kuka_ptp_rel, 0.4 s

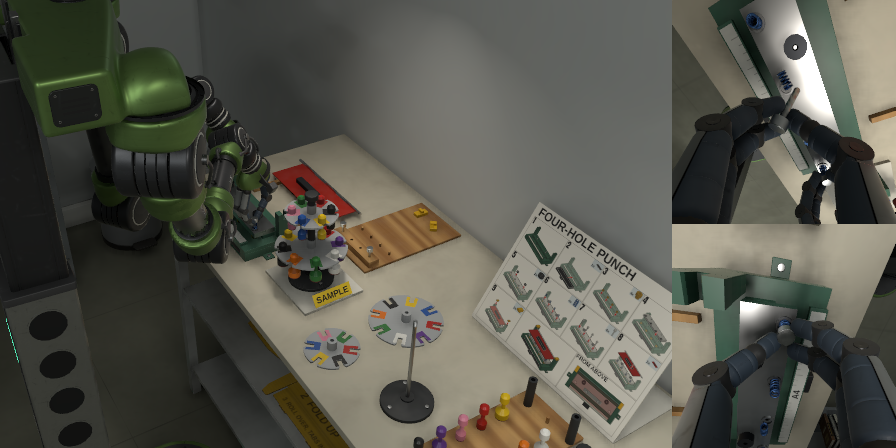R joints -60 30 68 -25 -71 -137, 423 280 890, -5 -5 -100, -94 -32 6, 6, tips 0 -11 145, 12 14 147, -12 9 145. L joints 40 -1 117 34 -97 124, 409 429 934, -4 3 -100, 90 -43 -5, 0, tips 0 8 144, 12 -8 145, -12 -6 145. Torso joints 675. Base. Camera -180 -1232 2038, 39 71 -58, 88 -47 2

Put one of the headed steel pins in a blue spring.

R: GRIP(0.0)
L: PTP_REL {A1 -2.14, A2 -1.06, A3 1.39, A4 -3.65, A5 1.72, A6 -1.01}
L: SET_thumb({thumb_x 0.0, thumb_y 1.0, thumb_z 1.2})
L: SET_index({index_x 0.0, index_y -2.0, index_z 1.0})
L: SET_middle({middle_x 0.0, middle_y -2.3, middle_z 0.6})
